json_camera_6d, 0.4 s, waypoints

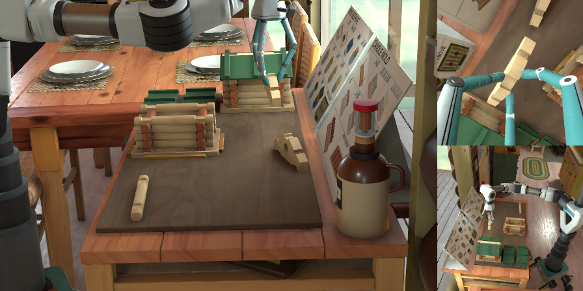R 126 -165 1761, 5 93 35, -100 7 -5, 31, tips 0 -16 201, 21 13 200, -21 12 200. Base. Camera 620, -4 -94 -35
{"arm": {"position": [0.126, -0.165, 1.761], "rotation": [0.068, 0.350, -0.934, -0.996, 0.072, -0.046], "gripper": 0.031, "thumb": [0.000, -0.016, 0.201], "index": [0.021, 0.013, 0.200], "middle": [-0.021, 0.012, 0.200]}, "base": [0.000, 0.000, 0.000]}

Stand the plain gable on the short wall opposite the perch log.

{"arm": {"position": [0.005, -0.163, 1.709], "rotation": [-0.001, 0.351, -0.936, -0.999, 0.034, 0.014], "gripper": 0.016, "thumb": [0.000, -0.005, 0.198], "index": [0.019, 0.005, 0.199], "middle": [-0.019, 0.005, 0.199]}, "base": [0.000, 0.000, 0.000]}
